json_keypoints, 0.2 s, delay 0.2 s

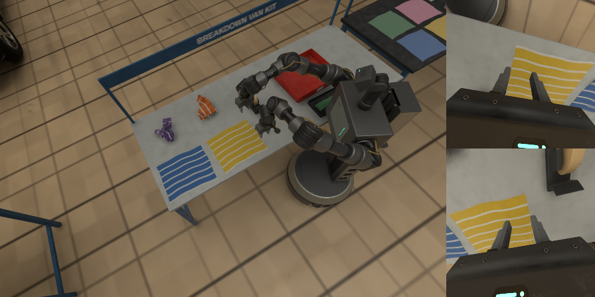R 651 -171 171, 0 0 -100, -87 -49 0, 40. L 543 20 171, 0 0 -100, 87 50 0, 40. Base. Camera 682 727 1407, 8 -45 -89, -100 0 -9
{"right": {"points": [651.5, -171.1, 291.3, 677.5, -156.3, 171.2, 625.1, -186.1, 171.4]}, "left": {"points": [542.6, 19.8, 291.1, 569.0, 34.6, 171.1, 516.5, 4.6, 171.1]}, "base": [0.0, 0.0, 0.000]}

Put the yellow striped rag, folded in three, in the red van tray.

{"right": {"points": [652.0, -171.8, 247.8, 677.9, -157.0, 127.7, 625.4, -186.8, 127.9]}, "left": {"points": [542.0, 19.8, 247.3, 568.2, 34.7, 127.3, 515.7, 4.7, 127.4]}, "base": [0.2, 0.0, 0.000]}
